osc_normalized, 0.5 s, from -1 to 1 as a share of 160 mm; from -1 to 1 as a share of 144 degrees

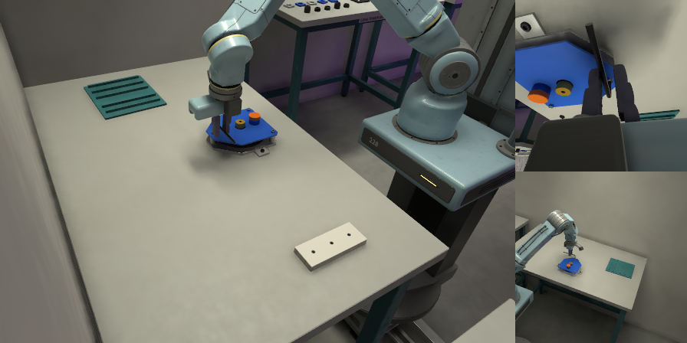R 577 -159 68, 1 -6 -100, 100 4 1, 14. Base. Camera 924 502 543, -44 -65 -62, -85 52 6

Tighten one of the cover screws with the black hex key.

[0.000, -0.001, -0.002, -0.001, 0.001, -0.001, 1.00, 0.000, 0.000, 0.000]
